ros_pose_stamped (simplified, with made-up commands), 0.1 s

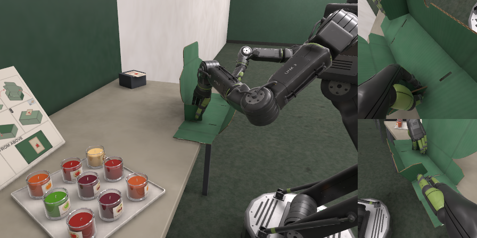R 419 -140 824, -45 16 -88, 45 89 -7, 30, tips 55 104 74, 27 143 96, 5 154 101, -18 145 97, -40 123 85. L 472 239 808, 19 37 -91, -29 91 31, 20, tips 15 -42 123, 21 -57 127, 1 -97 124, -13 -107 121, -28 -105 102. Base. Camera 3 1137 1257, 48 -77 -42, -84 -54 2
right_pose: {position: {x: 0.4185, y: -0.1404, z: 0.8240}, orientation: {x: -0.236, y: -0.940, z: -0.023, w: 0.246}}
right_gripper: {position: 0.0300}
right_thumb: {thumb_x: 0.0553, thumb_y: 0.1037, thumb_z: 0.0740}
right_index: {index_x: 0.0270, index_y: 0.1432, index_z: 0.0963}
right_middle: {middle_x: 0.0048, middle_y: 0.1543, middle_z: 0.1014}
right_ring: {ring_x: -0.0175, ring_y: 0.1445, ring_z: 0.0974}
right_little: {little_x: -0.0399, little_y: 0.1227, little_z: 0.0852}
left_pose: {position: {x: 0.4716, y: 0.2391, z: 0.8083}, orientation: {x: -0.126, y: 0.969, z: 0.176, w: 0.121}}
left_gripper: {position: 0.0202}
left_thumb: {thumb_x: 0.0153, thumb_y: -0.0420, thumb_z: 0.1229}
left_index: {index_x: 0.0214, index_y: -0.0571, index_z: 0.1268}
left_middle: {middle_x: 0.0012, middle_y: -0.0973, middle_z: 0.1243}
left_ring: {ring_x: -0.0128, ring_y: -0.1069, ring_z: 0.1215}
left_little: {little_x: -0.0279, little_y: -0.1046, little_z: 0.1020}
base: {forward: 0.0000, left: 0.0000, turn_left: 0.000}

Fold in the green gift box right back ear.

right_pose: {position: {x: 0.4648, y: -0.1498, z: 0.8135}, orientation: {x: -0.291, y: -0.925, z: -0.058, w: 0.236}}
right_gripper: {position: 0.0298}
right_thumb: {thumb_x: 0.0553, thumb_y: 0.1037, thumb_z: 0.0741}
right_middle: {middle_x: 0.0048, middle_y: 0.1554, middle_z: 0.1005}
right_ring: {ring_x: -0.0175, ring_y: 0.1446, ring_z: 0.0973}
right_little: {little_x: -0.0404, little_y: 0.1235, little_z: 0.0843}
left_pose: {position: {x: 0.4684, y: 0.2422, z: 0.7944}, orientation: {x: -0.120, y: 0.968, z: 0.194, w: 0.105}}
left_gripper: {position: 0.0052}
left_thumb: {thumb_x: 0.0150, thumb_y: -0.0580, thumb_z: 0.1168}
left_index: {index_x: 0.0204, index_y: -0.0448, index_z: 0.1226}
left_middle: {middle_x: 0.0042, middle_y: -0.1063, middle_z: 0.1255}
left_ring: {ring_x: -0.0123, ring_y: -0.1065, ring_z: 0.1212}
left_little: {little_x: -0.0279, little_y: -0.1047, little_z: 0.1025}
